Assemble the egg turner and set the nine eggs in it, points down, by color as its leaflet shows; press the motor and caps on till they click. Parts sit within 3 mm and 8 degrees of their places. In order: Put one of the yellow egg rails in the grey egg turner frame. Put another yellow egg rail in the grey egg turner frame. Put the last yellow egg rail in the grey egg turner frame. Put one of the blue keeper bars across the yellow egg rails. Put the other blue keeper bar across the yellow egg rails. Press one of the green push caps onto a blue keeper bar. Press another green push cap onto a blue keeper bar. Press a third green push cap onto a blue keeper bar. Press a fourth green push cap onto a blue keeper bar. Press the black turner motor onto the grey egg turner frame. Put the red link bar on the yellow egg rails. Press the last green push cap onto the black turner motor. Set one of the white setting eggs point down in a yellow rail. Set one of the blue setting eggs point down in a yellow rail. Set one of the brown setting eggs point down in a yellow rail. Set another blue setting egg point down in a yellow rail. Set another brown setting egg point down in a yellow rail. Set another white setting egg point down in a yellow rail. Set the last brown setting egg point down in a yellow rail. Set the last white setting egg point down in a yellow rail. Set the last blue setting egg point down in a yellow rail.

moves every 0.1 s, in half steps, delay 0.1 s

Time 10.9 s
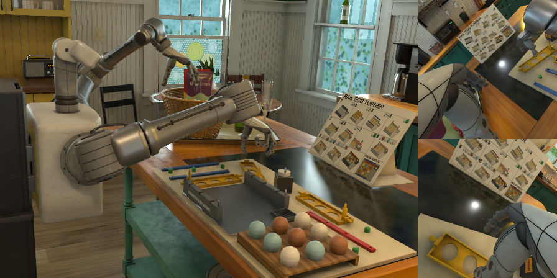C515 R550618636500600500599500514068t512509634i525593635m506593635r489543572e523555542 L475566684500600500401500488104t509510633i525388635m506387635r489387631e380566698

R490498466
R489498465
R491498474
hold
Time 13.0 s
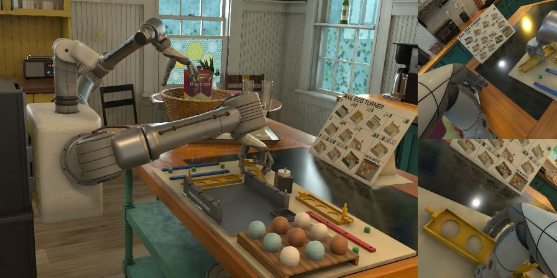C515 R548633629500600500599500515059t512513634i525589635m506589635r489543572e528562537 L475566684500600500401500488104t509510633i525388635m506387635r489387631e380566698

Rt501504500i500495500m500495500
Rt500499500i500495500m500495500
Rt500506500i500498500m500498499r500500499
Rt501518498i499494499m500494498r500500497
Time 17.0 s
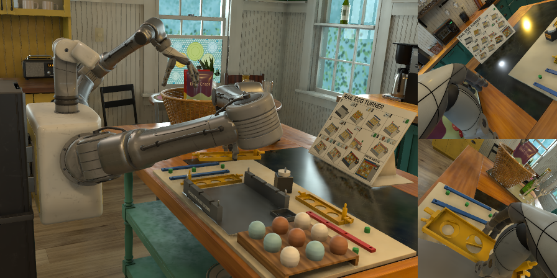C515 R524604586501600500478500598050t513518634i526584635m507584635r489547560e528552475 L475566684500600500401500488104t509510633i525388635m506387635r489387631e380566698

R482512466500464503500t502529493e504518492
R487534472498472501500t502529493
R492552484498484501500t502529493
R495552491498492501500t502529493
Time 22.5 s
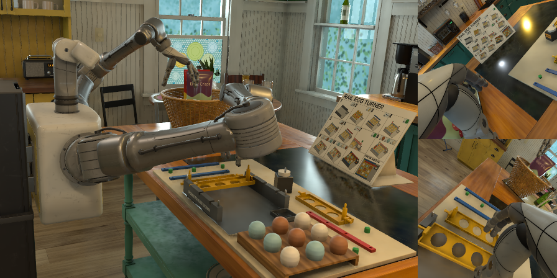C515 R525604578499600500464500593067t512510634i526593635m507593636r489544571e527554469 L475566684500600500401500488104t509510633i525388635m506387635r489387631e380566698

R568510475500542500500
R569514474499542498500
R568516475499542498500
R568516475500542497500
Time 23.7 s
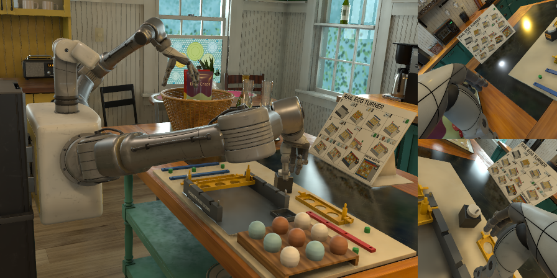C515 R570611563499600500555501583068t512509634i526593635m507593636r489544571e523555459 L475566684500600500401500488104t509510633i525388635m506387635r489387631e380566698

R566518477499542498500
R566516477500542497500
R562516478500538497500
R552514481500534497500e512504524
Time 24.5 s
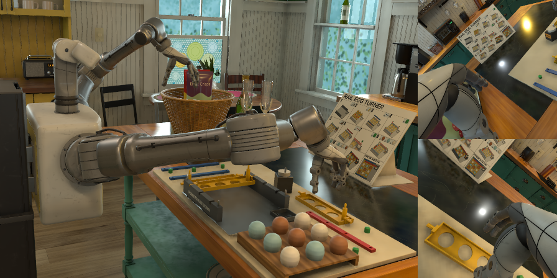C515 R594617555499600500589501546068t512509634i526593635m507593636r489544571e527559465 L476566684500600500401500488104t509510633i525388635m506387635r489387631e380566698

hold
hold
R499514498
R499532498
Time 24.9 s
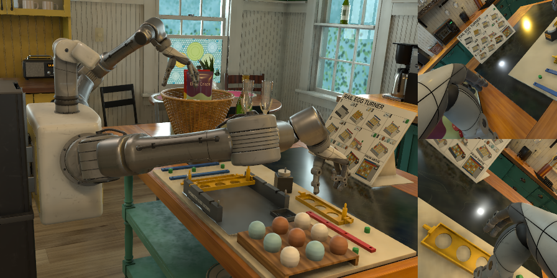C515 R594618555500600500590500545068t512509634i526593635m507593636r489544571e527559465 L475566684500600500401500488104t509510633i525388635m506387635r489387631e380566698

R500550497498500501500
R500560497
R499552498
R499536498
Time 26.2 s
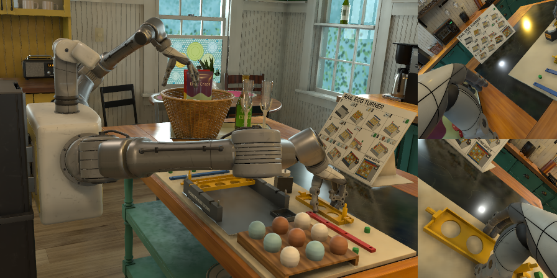C515 R594633555500600500590501545058t513514634i526588635m507589636r489544571e529567465 L475566684500600500401500488104t509510633i525388635m506387635r489387631e380566698

Rt500499500i500499500m500495500
Rt500499500m500499500
Rt501511499i499495500m500495499r500500499
Rt502524496i499489498m500491497r500500497
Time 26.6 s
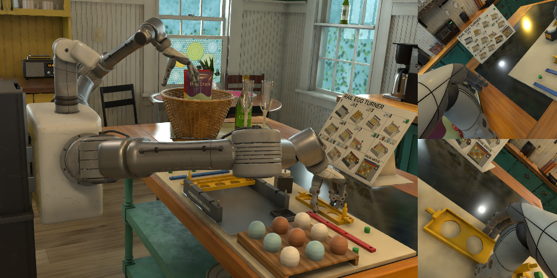C515 R594633555500600500590501545055t513514634i526585635m507585636r489544571e529567465 L475566684500600500401500488104t509510633i525388635m506387635r489387631e380566698

R499496498t503531494i498486498m499487496
R499480498t502529494i499486498r500500497
R499460498t502529493i499484497m499485496r500500497e497476505
R499432498t502529493r500500497
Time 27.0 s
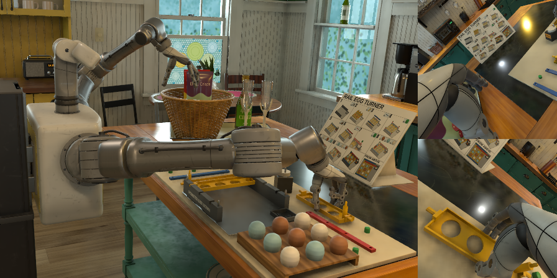C515 R595630555499600500590501544050t513517634i526584635m506584635r489544568e529566465 L476566684500600500401500488104t509510633i525388635m506387635r489387631e380566698

R494412499t502529493r500500497
R483408501500490500500t502529493r500501497
R468418503500478500500t502529493r500501497
R454448504500470500500t502529493r500501497
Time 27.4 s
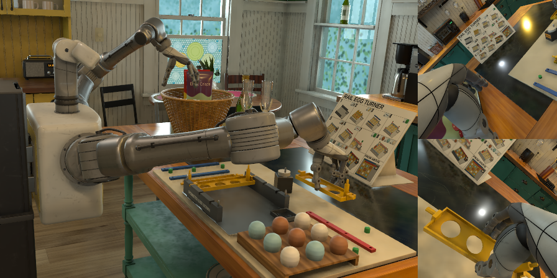C515 R592613555500600500587500549050t513517634i526584635m507584635r489544564e526558464 L475566684500600500401500488104t509510633i525388635m506387635r489387631e380566698

R445480506500464500500t502529493r500501497
R443498506500462500500t502529493
R443504506500462500500t502529493r500501499e490496482
R441504507500460503500t502529493e491496486
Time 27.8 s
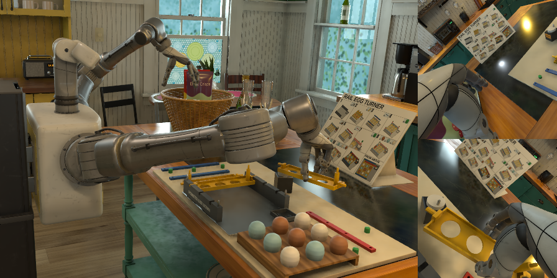C515 R581609556501600500571500570050t513517634i526584635m507584635r489546561e523556459 L476566684500600500401500488104t509510633i525388635m506387635r489387631e380566698

R440504506500460503500t502529494e493498488
R441504507501460502500t502529494
R443502506501460502500t502529493
R443504506501462502500t502530493
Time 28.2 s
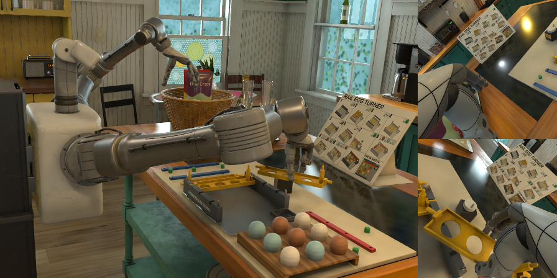C515 R569609558501600500547500588050t513517634i526583635m507584635r489546560e521555455 L475566684500600500401500488104t509510633i525388635m506387635r489387631e380566698

R441504507501462502500t502530493i498485498m500486497
R440506506498460501500t502530494
R441504507498460501500t501530493
R441504507500460503500t501529493
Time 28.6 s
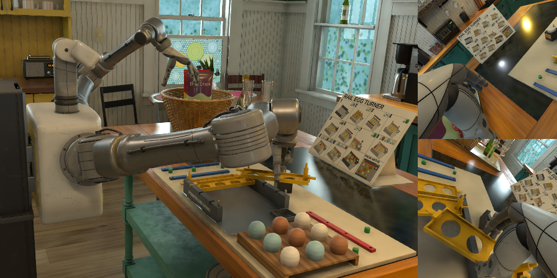C515 R556610560501600500520500598050t513517634i526584636m507584635r489546560e520555453 L475566684500600500401500488104t509510633i525388635m506387635r489387631e380566698

R441504507500460503500t501529493
R441504507501460502500t501529493e506502511
R441504507501460502500t501529493
R441504507500462503500t501529493
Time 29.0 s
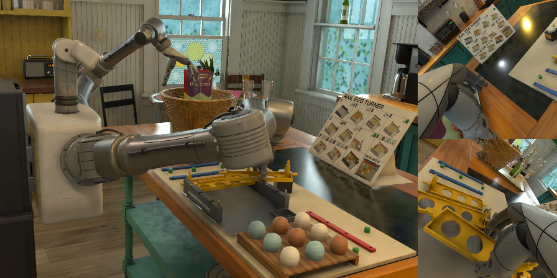C515 R544611562501600500490500600050t513517634i526584636m507584636r489546560e520556454 L476566684500600500401500488104t509510633i525388635m506387635r489387631e380566698

R441506507498462501500t501529493
R443506506498462501500t501529493
R447508505500464503500t501529493
R464516504501476502500t501529493
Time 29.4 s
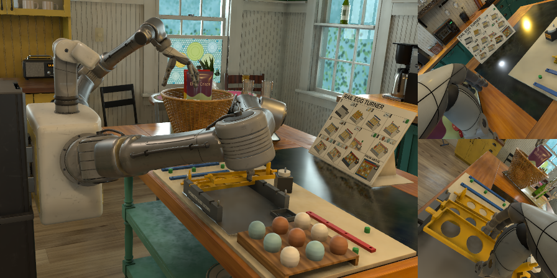C515 R532612564501600500463500593050t513518634i526584636m507584636r489546560e522557456 L476566684500600500401500488104t509510633i525388635m506387635r489387631e380566698

R483526501500490500500t501529493
R494518499498496501500t501529493
Rt501529493
Rt501529493
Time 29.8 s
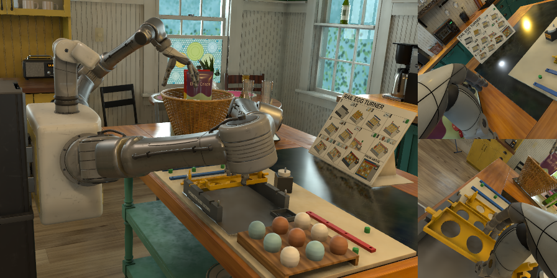C515 R528616564500600500455500589050t513518634i526584636m507584636r489546560e524559458 L476566684500600500401500488104t509510633i525388635m506387635r489387631e380566698

Rt501529493
R497500497t501529493
R499510496t501529493
R500518497t501529493e502502499
R500518497t501529493
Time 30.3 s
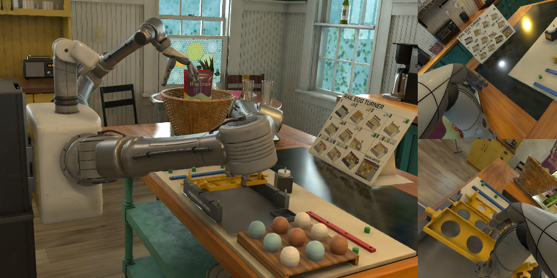C515 R528618564500600499455500589050t513518634i526584636m507584636r489546560e524560458 L475566684500600500401500488104t509510633i525388635m506387635r489387631e380566698

R499516498t501529493
R497516497t501529493
R499514498t501529493
R499512498t501529493
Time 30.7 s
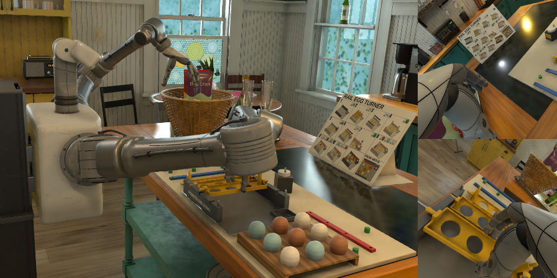C515 R528622564500600499455500589050t513518634i526584636m507584636r489546560e524561458 L475566684500600500401500488104t509510633i525388635m506387635r489387631e380566698

R499510498t501529493
Rt500529493
Rt500529493
Rt500529493
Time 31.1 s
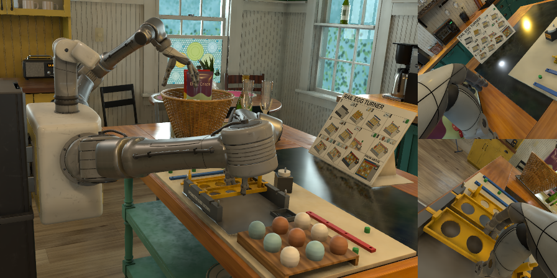C515 R529624564500600500455500589050t513518634i526584636m507584636r489546560e524562458 L476566684500600500401500488104t509510633i525388635m506387635r489387631e380566698

Rt500529493
R499500498t500529493
R499502498t500529493
R499504498t500522496i499488498m499489497
Rt500508499i500496499m500496499
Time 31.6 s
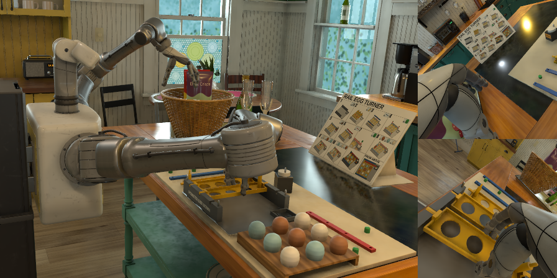C515 R529624564500600500455500589050t513518634i526584636m507584636r489546560e524562458 L475566684500600500401500488104t509510633i525388635m506387635r489387631e380566698

Rt500499500i500501500m500501500
hold
Ri500501500m500501500
Rt500500499i500501500m500501500
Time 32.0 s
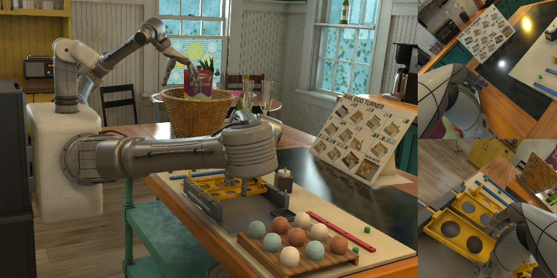C515 R529625564500600500455500589054t513515634i526585636m507585636r489546560e525562458 L475566684500600500401500488104t509510633i525388635m506387635r489387631e380566698

Rt500498500i500503500m500503500
Rt499494500i500505500m500506500r500499503
Rt499496500i500504500m500505500r500499506
Rt500498500i500501500r500499506
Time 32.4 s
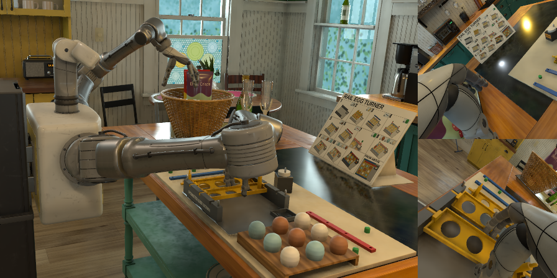C515 R529625564500600499455500589059t512513634i526588636m507588636r489546561e525562458 L475566684500600500401500488104t509510633i525388635m506387635r489387631e380566698

Rt500501500i500501500r500499506
R497498500r500499505
Rm500504500r500499504
hold
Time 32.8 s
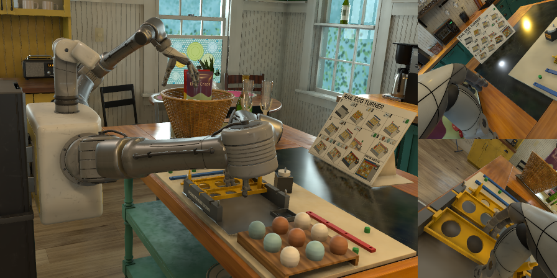C515 R529625564500600499455500589061t512511634i526589636m507589635r489544569e525562458 L476566684500600500401500488104t509510633i525388635m506387635r489387631e380566698

Rm500505500
R497496500
R497484500
R497466500m500506500
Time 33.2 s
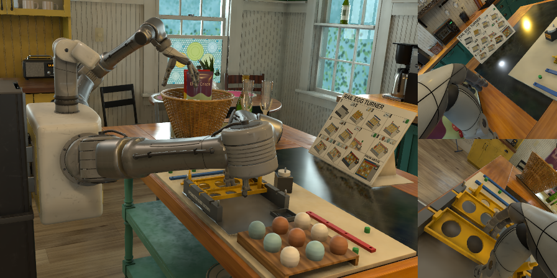C515 R529624563500600499455501589061t512512634i526589636m507589635r489544571e524562458 L476566684500600500401500488104t509510633i525388635m506387635r489387631e380566698

R497444500i499501500
R496428501m500503500
R498422501i500500499m500497500e493470504
R500426500i501500500m500496500e492468506
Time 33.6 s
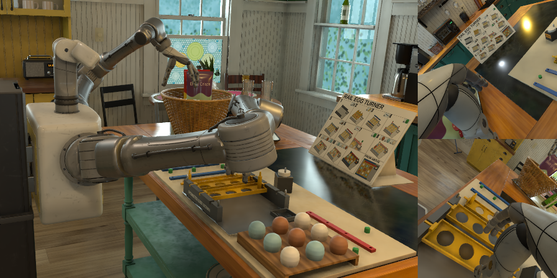C515 R528612564500600500455500589064t512512634i525590635m507594635r489544571e523559458 L475566684500600500401500488104t509510633i525388635m506387635r489387631e380566698

R500444497
R500462497m500498500
R499480498
hold
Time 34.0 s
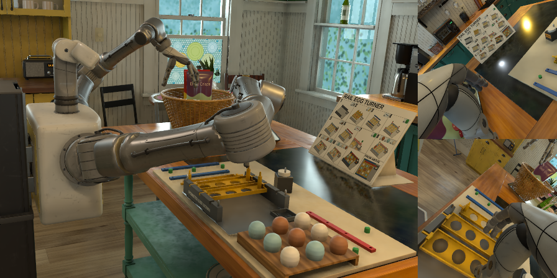C515 R528601564500600500455500589062t512512634i526590635m507590635r489544571e522553458 L475566684500600500401500488104t509510633i525388635m506387635r489387631e380566698

hold
hold
B497501500
B488505500
B475510500
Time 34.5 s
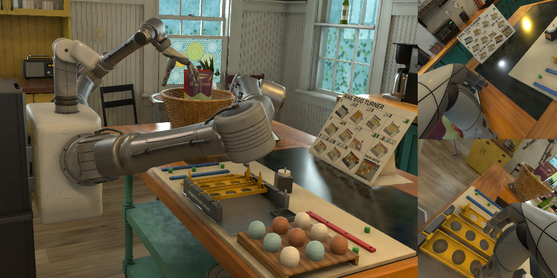C515 R528601564499600499455500589062t512512634i526590635m507590635r489544571e521553458 L475566684500600500401500488104t509510633i525388635m506387635r489387631e379566698

B463514500
B454518500
B447521500
B444522500
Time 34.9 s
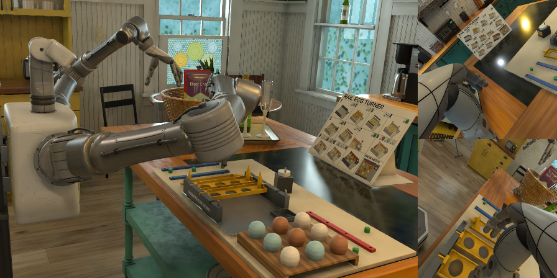C515 R509601562500600500455500589062t512512634i526590635m507590635r489544571e505553457 L456565682500600500401500488104t509510633i525388635m506387635r489387631e363566697

B444522500
B447521500
B454518500
B464514500
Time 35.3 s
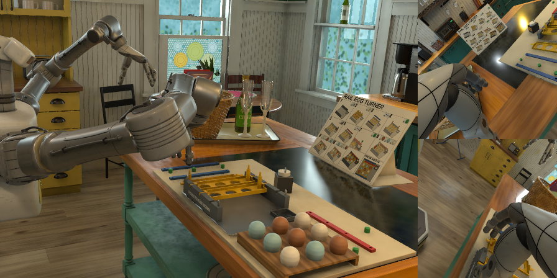C515 R484601560500600499455500589062t512512634i526590635m507590635r489544571e480553455 L431566680500600500401500488104t509510633i525388635m506387635r489387631e338566695

B475510500
B488505500
hold
hold
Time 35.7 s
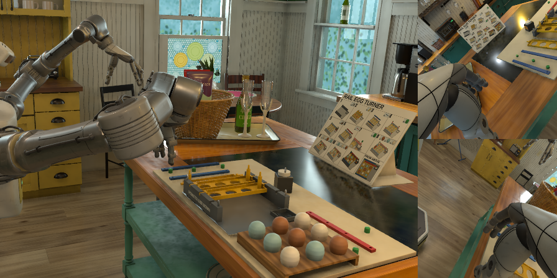C515 R474601559500600499455500589062t512512634i526590635m507590635r489544571e468553454 L421566679500600500401500488104t509510633i525388635m506387635r489387631e327566694

hold
hold
hold
hold
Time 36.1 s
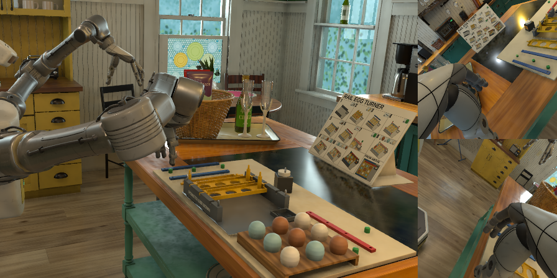C515 R475601559500600500455500589062t512512634i526590635m507590635r489544571e468553454 L422566679500600500401500488104t509510633i525388635m506387635r489387631e326566693

hold
hold
hold
R505502509t500499500i500501500m500501500
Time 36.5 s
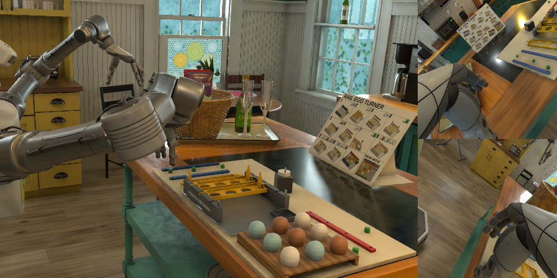C515 R475601559500600499455500589062t512512634i526590635m507590635r489544571e468553454 L422566679500600500401500488104t509510633i525388635m506387635r489387631e326566693

R516508523t499497500i500503500m500504500
R531516541
R542520554m500502500
R549524566
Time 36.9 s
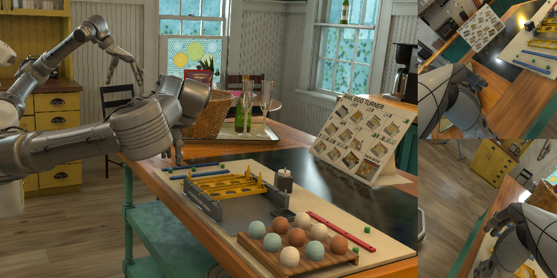C515 R480604566499600499455500589067t512509634i526592635m507593635r489544571e471555459 L422566679500600500401500488104t509510633i525388635m506387635r489387631e326566693

R554526572e532518583
R557528575502498499500e528520588
R558526577e525526591
R558528577e521528594
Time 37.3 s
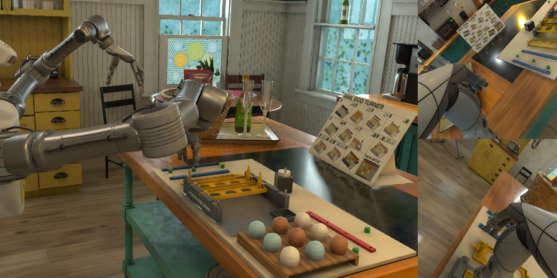C515 R492610581499600499454500589068t512509634i526593635m507593635r489544571e478559476 L422566679500600500401500488104t509510633i525388635m506387635r489387631e326566693

R558526574
R552524566
R543520558502500496500
R531514541
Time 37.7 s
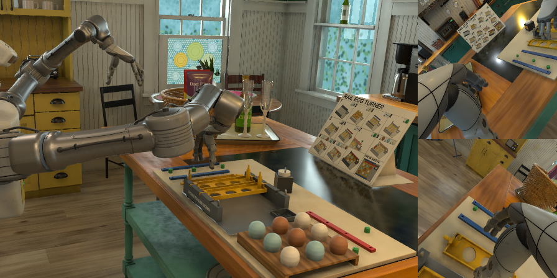C515 R504616597499600499454500589068t512509634i526593635m507593635r489544571e482565496 L422566679500600500401500488104t509510633i525388635m506387635r489387631e326566693

R520508525
R509502511
hold
hold
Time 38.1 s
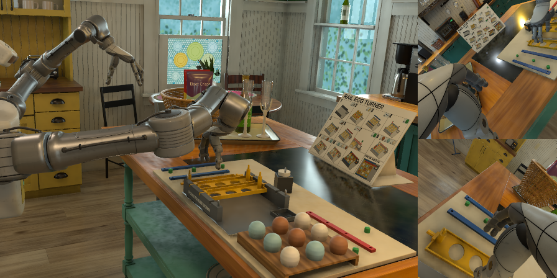C515 R509617602500600500454500589068t512509634i526593635m507593635r489544571e482568505 L422566679500600500401500488104t509510633i525388635m506387635r489387631e326566693

hold
R500514497
R499532498e502516506
R499552498e504524507
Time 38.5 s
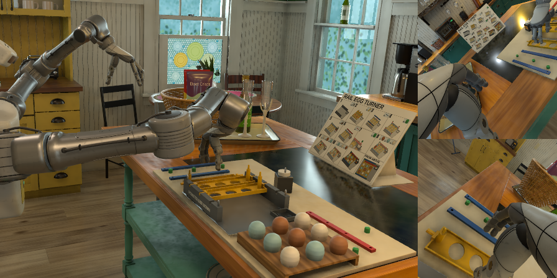C515 R509620602500600500454500589068t512509634i526593635m507593635r489544571e482569505 L422566679500600500401500488104t509510633i525388635m506387635r489387631e326566693

R499558498e504532505
R499552498e504530507
R499536498
R497516497
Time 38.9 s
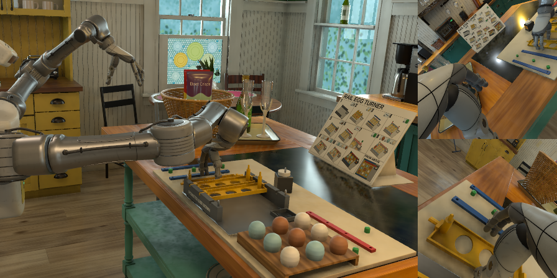C515 R509631603500600500454500589068t512509634i526593635m507593635r489544571e483574505 L422566679500600500401500488104t509510633i525388635m506387635r489387631e326566693

hold
R499498496
Rt500502500i500498500m500498500
Rt501506500i500495500m500495500
Rm500495500
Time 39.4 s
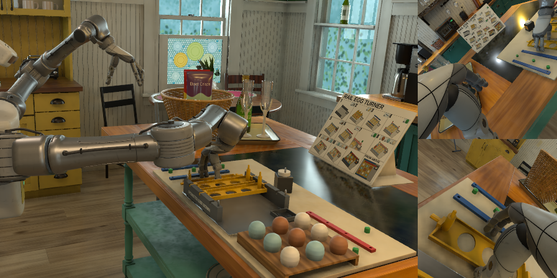C515 R509633603500600500454500589067t512509634i526592635m507593635r489544571e483575504 L422566679500600500401500488104t509510633i525388635m506387635r489387631e326566693

Rt501505500i500495500m500495500
Rt501504500i500495500m500495500
Rt501504500i500495500m500495500
Rt501504500i500495500m500495500
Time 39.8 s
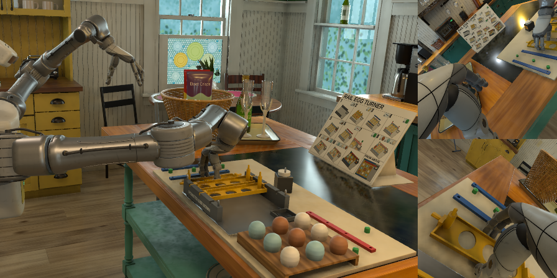C515 R509633603500600500454500589055t513515634i526586635m507586635r489544571e483575504 L422566679500600500401500488104t509510633i525388635m506387635r489387631e326566693

Ri499498500m500498500
Rt501516498i499494499m500494498r500500498
Rt502527495i499489498m500489497r500500497
R499496498t502530494i499486498m500487496r500500497
R499480498t502530493i499484497m499485496r500500497
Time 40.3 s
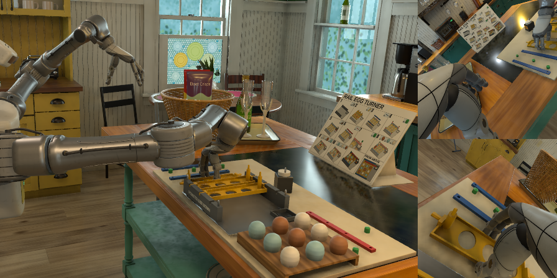C515 R509633603500600500454500589051t513517634i526584635m507584635r489544569e483575504 L422566679500600500401500488104t509510633i525388635m506387635r489387631e326566693

R497460497t502529493r500500497
R499434496t502529493r500500497
R499412496t502529493r500501497e493460511
R499398496500504500500t502529493r500501497e489450506
